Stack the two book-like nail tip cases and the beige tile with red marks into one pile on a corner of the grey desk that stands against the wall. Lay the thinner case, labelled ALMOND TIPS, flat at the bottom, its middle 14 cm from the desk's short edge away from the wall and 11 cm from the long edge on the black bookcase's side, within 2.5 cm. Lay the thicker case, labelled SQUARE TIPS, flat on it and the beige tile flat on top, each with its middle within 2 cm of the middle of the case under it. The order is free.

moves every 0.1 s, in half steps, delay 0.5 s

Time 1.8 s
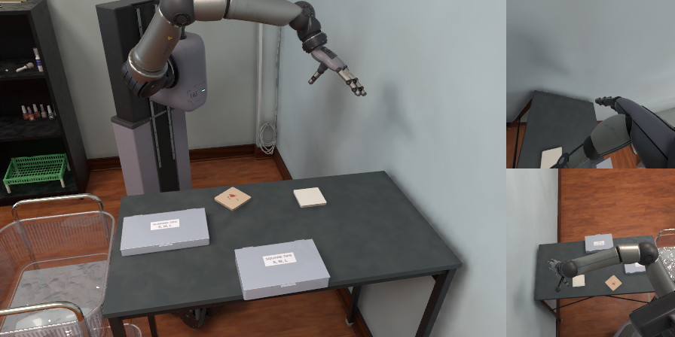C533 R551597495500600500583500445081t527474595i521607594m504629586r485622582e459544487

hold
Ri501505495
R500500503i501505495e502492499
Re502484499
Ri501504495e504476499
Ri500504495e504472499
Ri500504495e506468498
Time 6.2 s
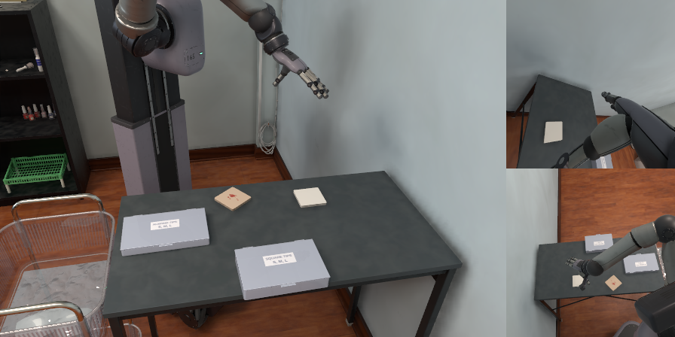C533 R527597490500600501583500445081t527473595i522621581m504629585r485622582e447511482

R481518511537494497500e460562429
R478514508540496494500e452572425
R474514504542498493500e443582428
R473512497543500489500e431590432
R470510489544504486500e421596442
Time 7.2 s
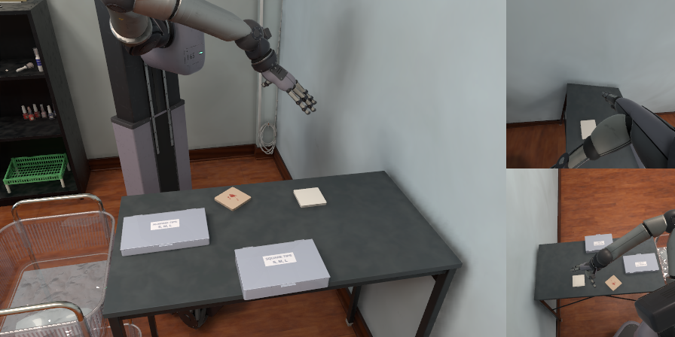C533 R520603495502589545587521455081t527473595i522621581m504629585r485622582e434533457

R434518433524528479500e373582530
R425520428518532482500
R416522424513534484500
R409524425508536488500e381542573
R403526428502536490500e387524584
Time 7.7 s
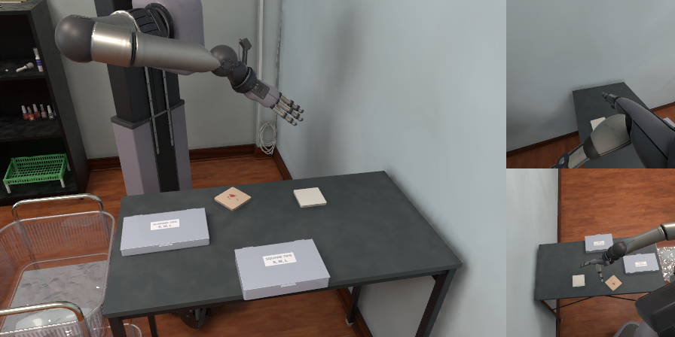C533 R510606487521568570586522453081t527473595i522621581m504629585r485622582e406559450

R396526431498536494500e398504590
R393524437493536498500e411500595
R389520442491536502500e420486598
R393516449488534505500e432478596
R397512457487530506500e445476592
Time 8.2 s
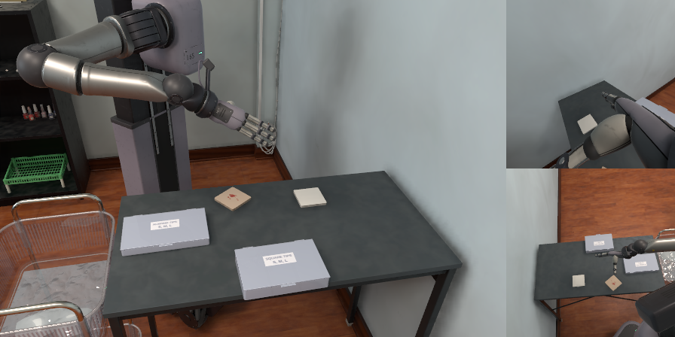C533 R495609472544556570576518437081t527473595i522621581m504629585r485622582e384571460

R402508463487528509500e455474586
R410504472487524509500e465472583
R419502477488520510500e475468569
R432498482489518509500e483472560
R446498486491514508500e488476547
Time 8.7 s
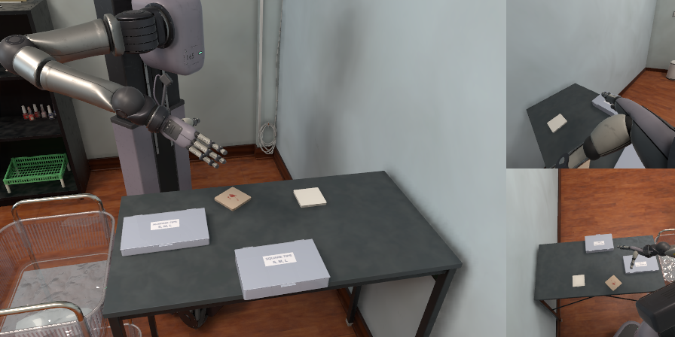C533 R469615456564559550554512417081t527473595i522621581m504629585r485622582e361569485

R460498490492510507500e490482538
R474498494494506505500
R487498498
hold
hold
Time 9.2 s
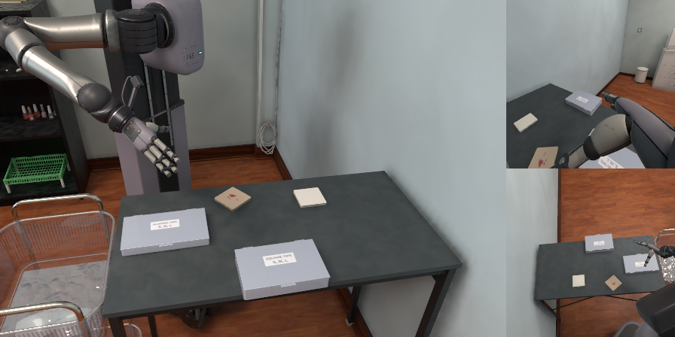C533 R450616449567567533538507408081t527473595i522621581m504629585r485622582e355562500

hold
hold
hold
R506500500
hold
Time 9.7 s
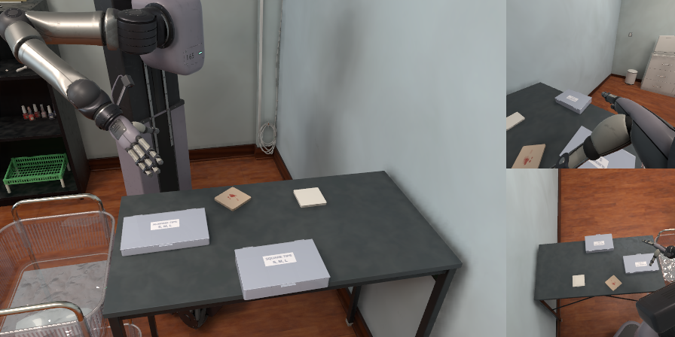C533 R445616448566570528535505406081t527473595i522621581m504629585r485622582e355561503

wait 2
R502520506
R503546513
R504576520e506502471
R504598526501502502500e514496449
R505614530e531476407
R503620531e545486393
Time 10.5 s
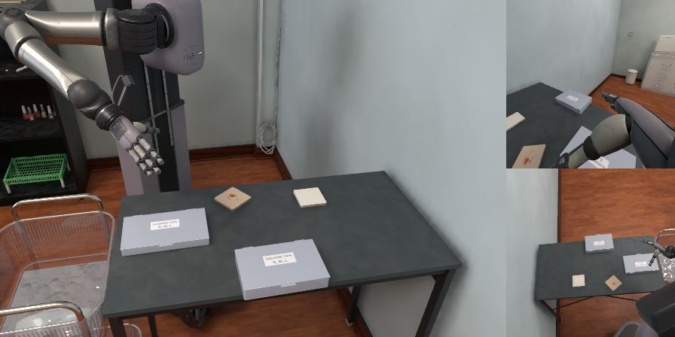C533 R446616448566570528535505406081t527473595i522621581m504629585r485622582e355560503

R502620530e549508394
R501614523
R500594516
R501574507
R501556504
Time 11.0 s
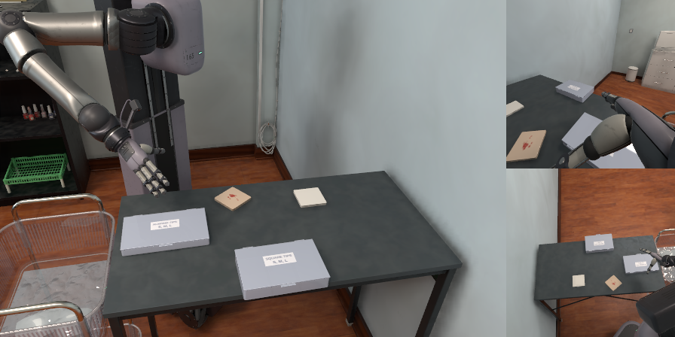C533 R447638453566569528534505406081t527473595i522621581m504629585r485622582e360559489

R501542502
R501524502
Rr499499500
Rr494498502
R503504500r490497503
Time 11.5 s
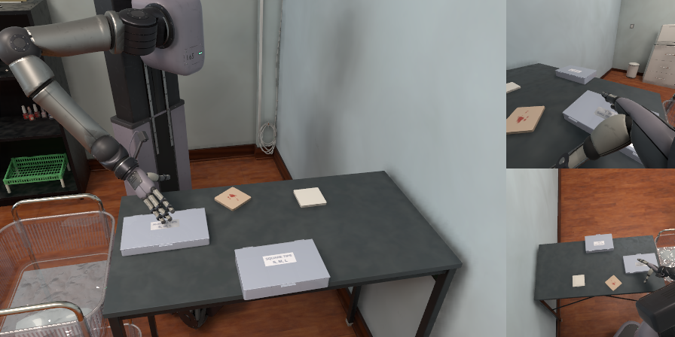C533 R446657456566569528534506406081t527473595i522621581m504629585r485622582e367565475

Rr490495505
Rr490493507
R501502502r490491508
R502502514r490490509
R503502531r490489510
R503502553
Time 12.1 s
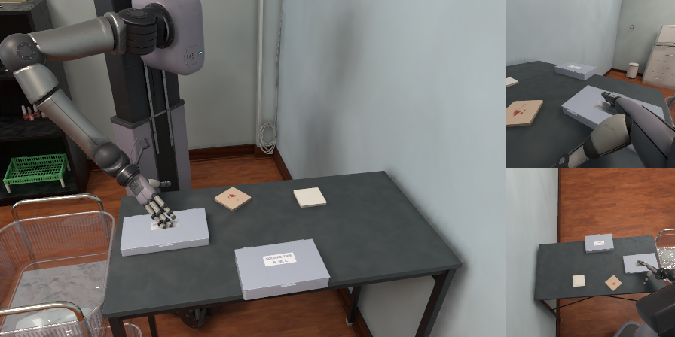C533 R446661457566570527534504406081t527473595i522621581m504629585r488624580e371568470

R503502568r491491509
R503504571r492491509
R505504567
R503504556r494492507
R504502544r494497503
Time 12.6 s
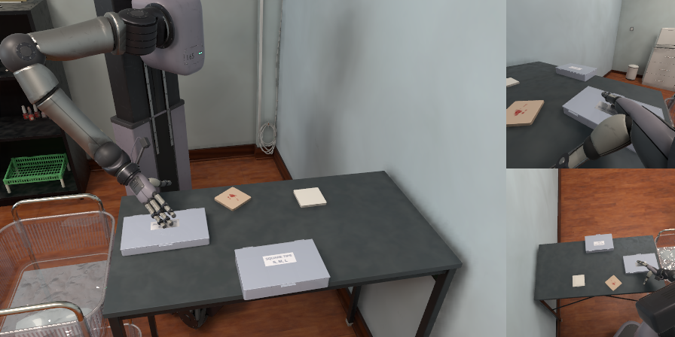C533 R446661458566570526534503406081t527473595i522621581m504629585r485622581e371568471

R504494529r495500499
R505480515r496500499
R502460506r498503495
R503446503r502504494
R503456503r504504494
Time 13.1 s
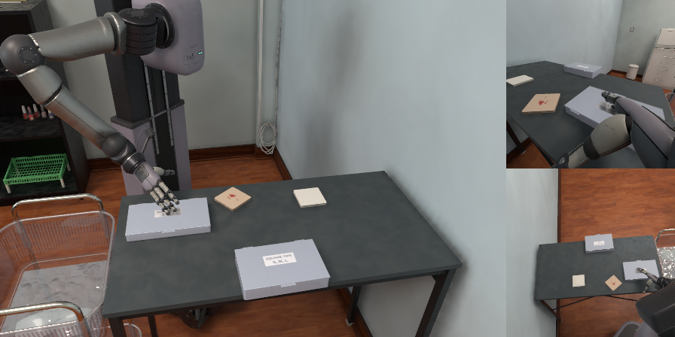C533 R447660471566570525534502406081t527473595i522621581m504629585r484622582e372568470

Rr503502498
R503492500r502501499
Rr501500500
Rr501499501
R504500502500498500500r500498502
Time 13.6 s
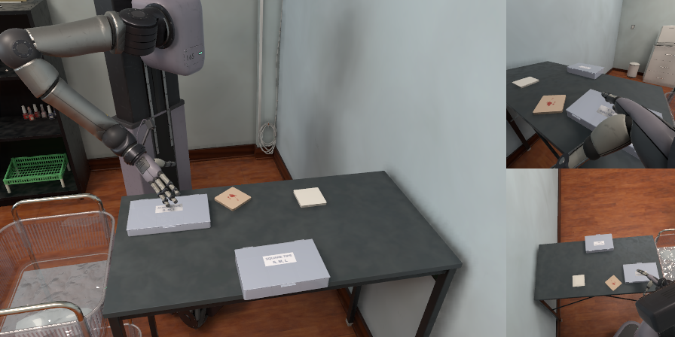C533 R447655474566570527534505406081t527473595i522621581m504629585r481623580e367565475

R508500503500492500500r500498502
R515498503500484500500
R524498506501472502500r500499501
R529496506501464502500
R533496508501458502500
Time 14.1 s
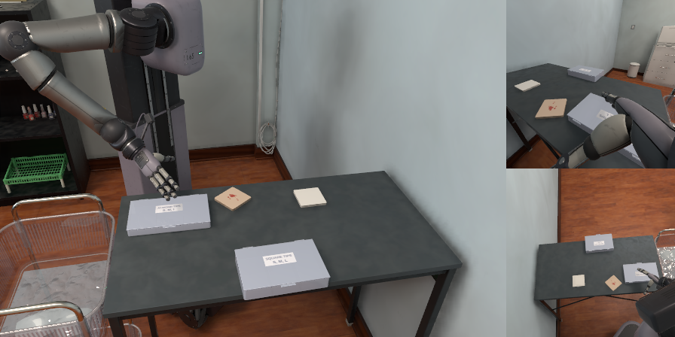C533 R447652474566570528534506406081t527473595i522621581m504629585r485624580e366562478

R536496508501456502500
R536498508501456504500
R536498508501456504500
R536496508500456503500
R539496511501454502500
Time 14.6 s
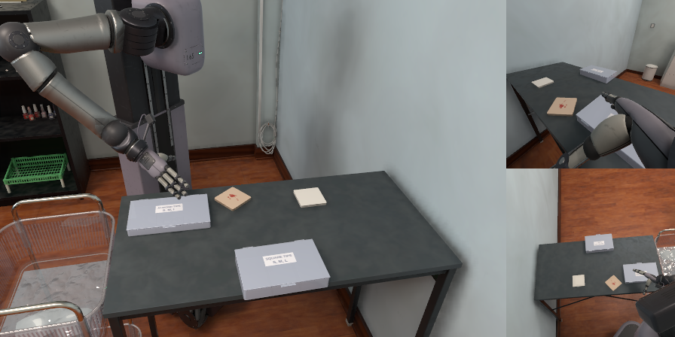C533 R451652476560570540550506414081t527473595i522621581m504629585r485622582e367563476

R540498513501454502500
R540498513503454503500
R540502513501454502500
R539506514501454502500
R537518513501456502500
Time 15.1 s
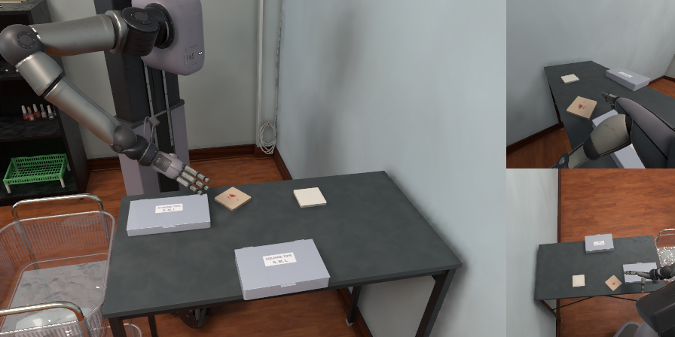C533 R457651478542571557576508435081t527473595i522621581m504629585r485622582e374562468

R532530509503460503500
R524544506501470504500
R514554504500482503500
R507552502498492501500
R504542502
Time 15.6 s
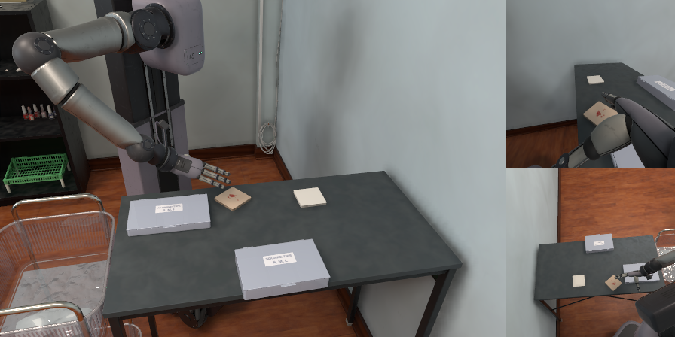C533 R465652481518570569594509466081t527473595i522621581m504629585r485622582e386564458

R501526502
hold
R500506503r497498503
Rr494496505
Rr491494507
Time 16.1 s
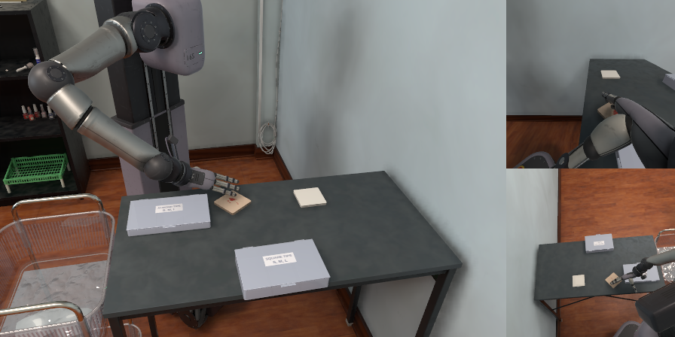C533 R469662482505569572598511483081t527473595i522621581m504629585r485622582e390578457

Rr490491509
R500488503r490490509
R498470501r490494505
R499444496503502503500r490496503
R500420487503506503500r497499500
R502444477501512502500r505503497
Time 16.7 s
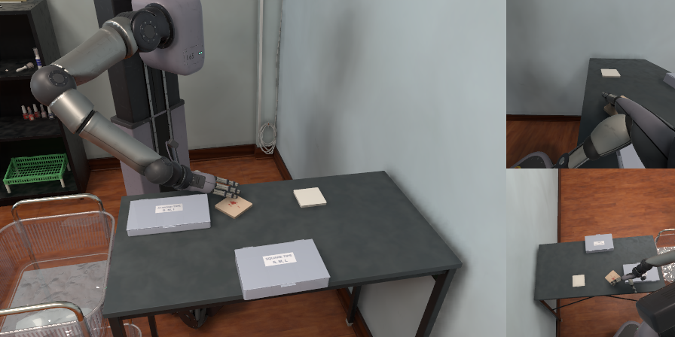C533 R469664482506570571598509483081t527473595i522621581m504629585r487623580e391581457

R505496469501516502500r508504497
R505542475501514502500
R504554483r504502499
R502550496500504500500
R501542502
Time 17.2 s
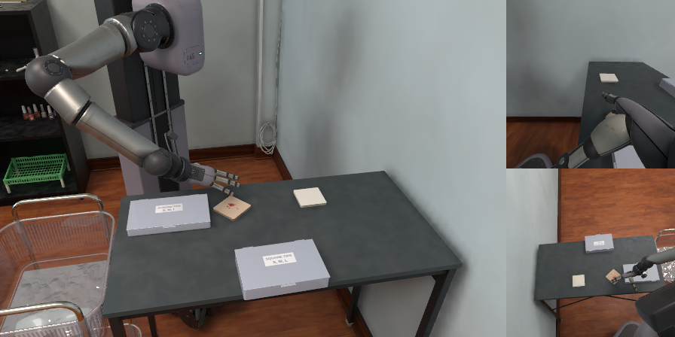C533 R469655481506570571598510482081t527473595i522621581m504629585r476617585e389574457

R500528503r500501499
R501514502r500501498
Rr497504495
Rr494503495
Rr491503495
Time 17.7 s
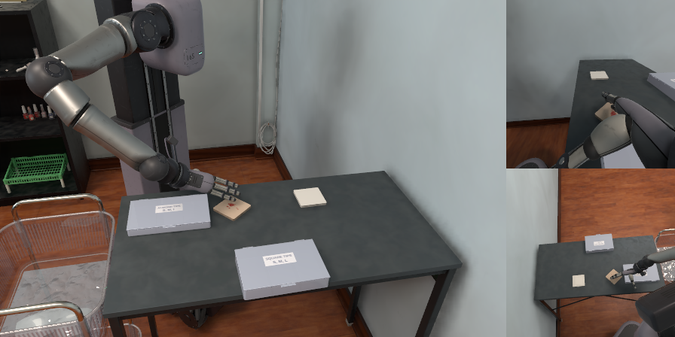C533 R470660476512569571596511474081t527473595i522621581m504629585r485622582e390577457

Rr489503494
Rr488502494
R499502498
R499504498r493499499
R500508494r496499500
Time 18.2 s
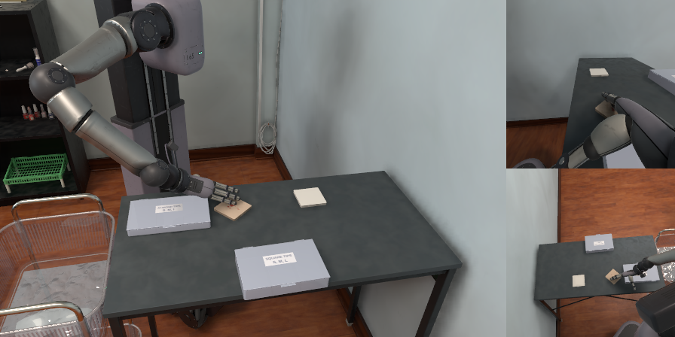C533 R470664477512570571596510473081t527473595i522621581m504629585r487625578e391580457

R505508478r498499501
R507506457r500499502
R512504431
R514504412
R510502399r492498502
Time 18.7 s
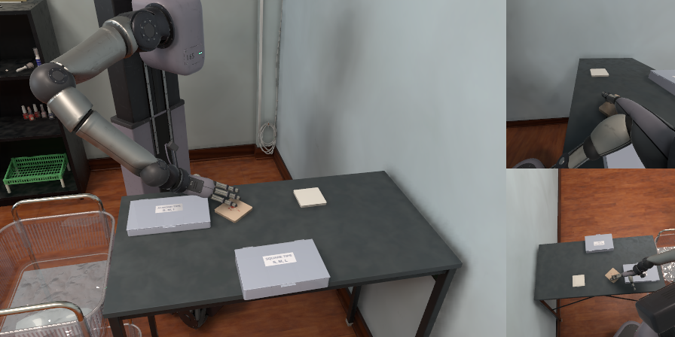C533 R470664477512570570596509474081t527473595i522621581m504629585r482627574e391580457

R499502395r490497503
R473502402r489495505
R449502410r490493508
R436502413r490489512e503510503
R433504410r490488512
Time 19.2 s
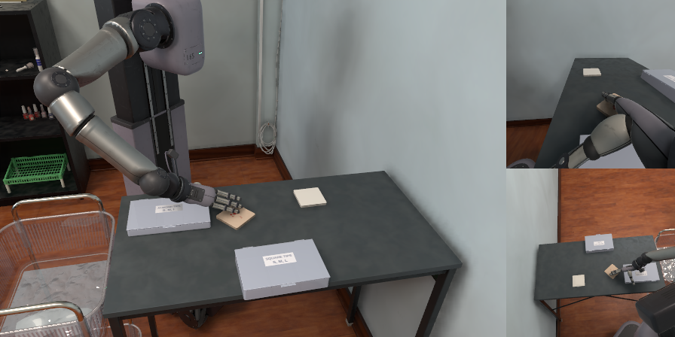C533 R472665466513570570596509474081t527473595i522621581m504629585r488627575e393582456

R435506409r491488511
R436508407
R440508412r490491508
R448508421r490494506
R458508439r490497503
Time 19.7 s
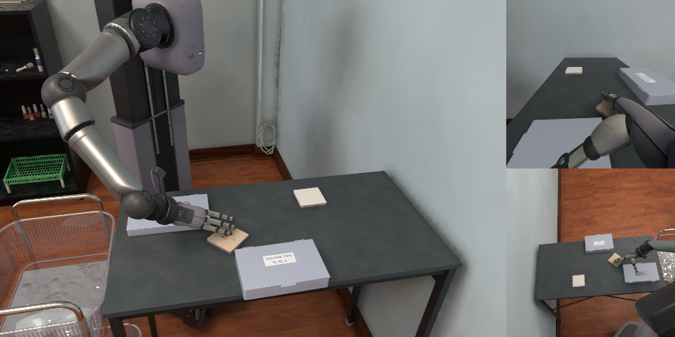C533 R466664445513570570596508474081t527473595i522621581m504629585r487624579e396585456

R471504457r489500500
R482494476r489501497
R492478491r489503495
R496458498r488503495
R498448501r490503494
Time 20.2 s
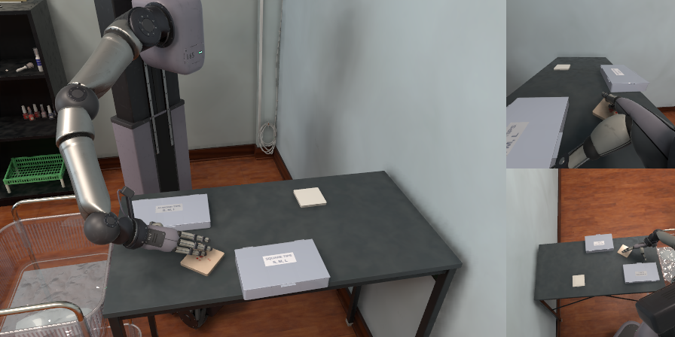C533 R454664425514570570596507474081t527473595i522621581m504629585r490619585e403592456

R500458503r499504494
Rr506502498
Rr508502499
hold
R501498502r503500500
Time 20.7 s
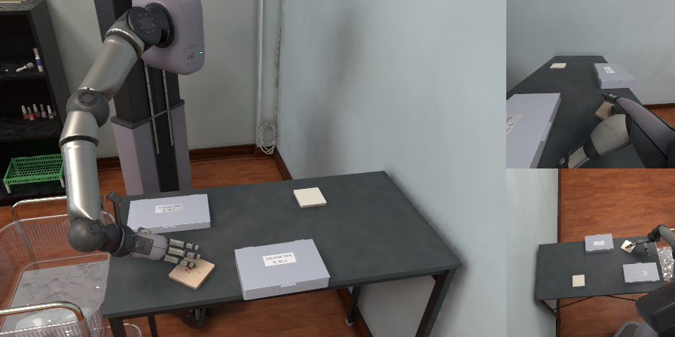C533 R450660419512570571596510474081t527473595i522621581m504629585r479622581e404590455

Rr501499501
Rr501498502
R500496503r500498502
hold
hold
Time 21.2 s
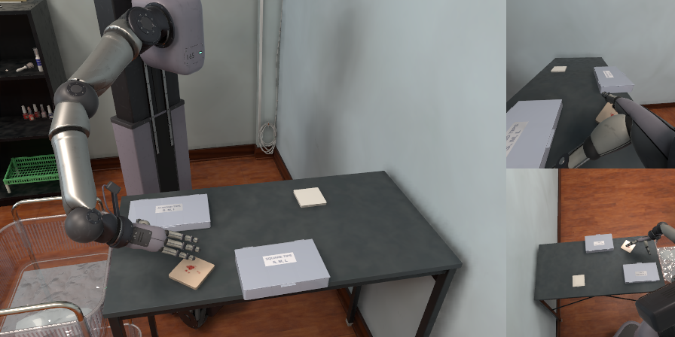C533 R450656420512570571596511473081t527473595i522621581m504629585r485624579e402588454

hold
R501478502
R507458502500502500500
R527444503502514499500
R548448506500524497500
R569464509500534497500
R579482509500540497500
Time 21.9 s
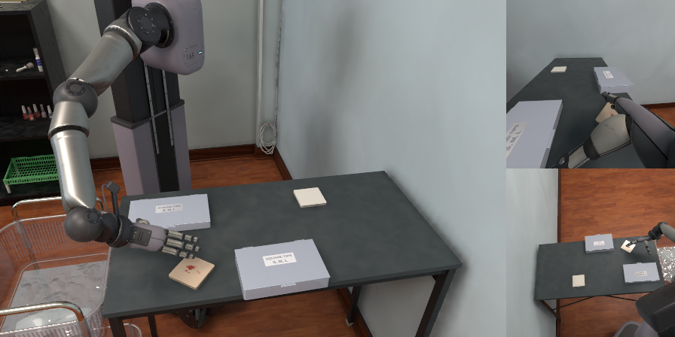C533 R449656420512570571596511473081t527473595i522621581m504629585r485622582e402588454

R584494509500544497500
R586500508500544497500
R587500509499544496500
R587500509500544494500
R586500511499544496500
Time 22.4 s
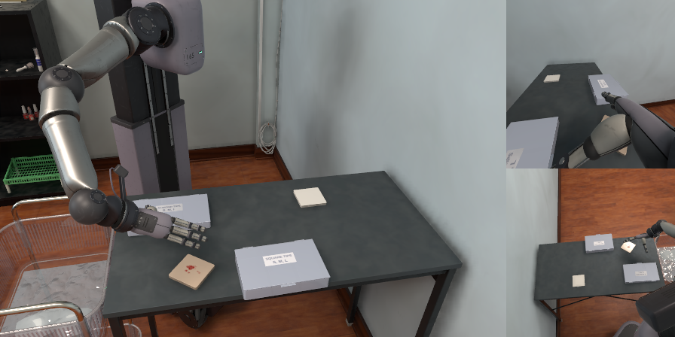C533 R457647420521569569592510462081t527473595i522621581m504629585r485622582e396579454

R586502511500542497500
R586502511500542497500
R584500509500540497500
R567498508499534496500
R549496508499524496500
